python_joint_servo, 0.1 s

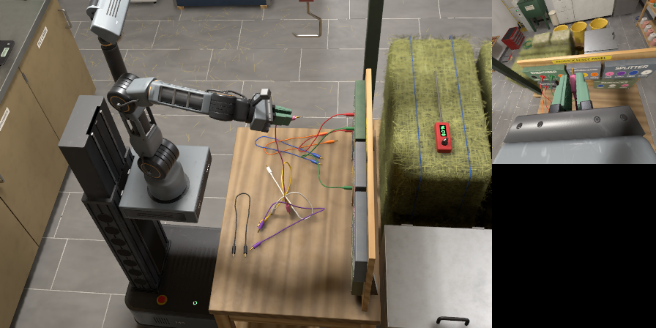R joints 16 -12 99 -135 -36 -47, 525 -51 550, 92 17 -36, 17 -99 -3, 12. Torso joints 524. Base. Camera 699 -1162 1812, -17 59 -79, 98 14 -10
arm.servo_j([0.275, -0.211, 1.721, -2.359, -0.621, -0.828])
arm.gripper.move(0.012)
torso.move(0.524)
base.move(0.000, 0.000, 0.000)

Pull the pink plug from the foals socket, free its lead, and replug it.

arm.servo_j([0.286, -0.182, 1.580, -2.410, -0.713, -0.748])
arm.gripper.move(0.000)
